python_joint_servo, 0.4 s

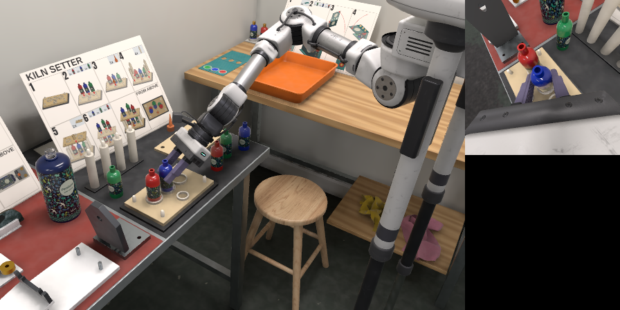R joints 12 99 -112 115 -137 27 60, 609 451 873, 19 74 -64, 97 -25 0, 34. Torso joints 635. Camera -136 999 1564, 56 -60 -57, -72 -69 3
arm.servo_j([0.218, 1.733, -1.947, 2.013, -2.387, 0.475, 1.042])
arm.gripper.move(0.034)
torso.move(0.635)

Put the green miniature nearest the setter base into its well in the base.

arm.servo_j([0.218, 1.733, -1.947, 2.013, -2.388, 0.476, 1.042])
arm.gripper.move(0.058)
